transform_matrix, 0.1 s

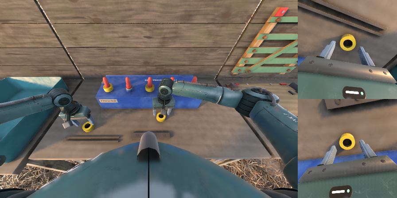R 442 -76 60, 0 0 -100, -9 100 0, 72. L 379 353 57, 0 1 -100, -9 100 1, 73. Base. Head 0 48. Camera 108 0 555, 67 0 -74, 0 -100 0
right matrix: -0.996 -0.089 0.005 0.442 -0.089 0.996 0.004 -0.076 -0.005 0.004 -1.000 0.060; gripper: 0.072
left matrix: -0.996 -0.094 -0.005 0.379 -0.094 0.995 0.009 0.353 0.004 0.010 -1.000 0.057; gripper: 0.073
base: 0.000 0.000 0.000
head: -0.001 0.835

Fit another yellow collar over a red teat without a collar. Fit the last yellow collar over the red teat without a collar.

right matrix: -0.996 -0.089 0.005 0.445 -0.089 0.996 0.004 -0.077 -0.005 0.004 -1.000 0.044
left matrix: -0.996 -0.095 -0.004 0.380 -0.095 0.995 0.010 0.356 0.004 0.010 -1.000 0.043
head: 0.000 0.833
